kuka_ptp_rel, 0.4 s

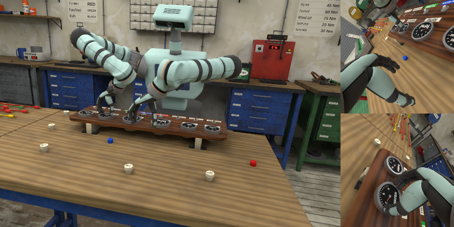R joints 117 59 -106 114 -119 126 -41, 431 -224 81, 0 1 -100, -36 -93 -1, 47, tips 12 10 104, 20 70 105, 5 68 104. L joints 106 35 -84 58 -69 80 94, 592 -4 121, 0 1 -100, 19 98 1, 66, tips 13 0 104, 20 -78 106, 5 -79 105. Torso joints 168. Base. Camera 1295 215 390, -94 -17 -30, -20 98 6

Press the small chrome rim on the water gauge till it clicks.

R: PTP_REL {A1 1.23, A2 0.39, A3 0.40, A4 1.05, A5 0.58, A6 1.00, A7 0.08}
R: GRIP(44.4)
R: SET_index({index_x 0.0, index_y -1.1, index_z 0.0})
L: PTP_REL {A1 0.05, A2 0.72, A3 0.11, A4 1.49, A5 -0.06, A6 -0.66, A7 0.90}
L: GRIP(66.3)
